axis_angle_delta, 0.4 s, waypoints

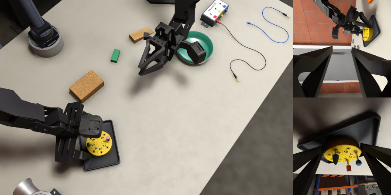R 353 -113 24, 35 34 -87, -64 77 4, 66. L 334 96 146, 18 -98 -4, 3 4 -100, 34. Camera 600 -196 807, -28 33 -90, 70 71 4

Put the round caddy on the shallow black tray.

right position: -1.2 -1.2 4.2; rotation: -0.89 0.20 -0.40 1.0
